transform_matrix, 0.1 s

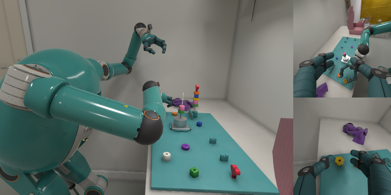R 433 276 72, 23 80 -55, 97 -12 23, 40, tips 0 -29 146, 12 28 146, -12 28 147. L 396 279 364, 51 -68 -52, -86 -46 -23, 40, tips 0 29 146, 12 -28 147, -12 -28 147. Base. Camera 441 -626 362, -11 96 -27, 99 12 2
right matrix: -0.114 0.966 0.232 0.433 0.588 -0.123 0.799 0.276 0.800 0.228 -0.554 0.072; gripper: 0.040; thumb: 0.000 -0.029 0.146; index: 0.012 0.028 0.146; middle: -0.012 0.028 0.147
left matrix: 0.086 -0.857 0.508 0.396 -0.566 -0.461 -0.683 0.279 0.820 -0.229 -0.525 0.364; gripper: 0.040; thumb: 0.000 0.029 0.146; index: 0.012 -0.028 0.147; middle: -0.012 -0.028 0.147
base: 0.000 0.000 0.000

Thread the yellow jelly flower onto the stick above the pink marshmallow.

right matrix: -0.114 0.966 0.233 0.433 0.589 -0.123 0.799 0.276 0.800 0.228 -0.554 0.071; gripper: 0.041
left thumb: 0.000 0.029 0.145
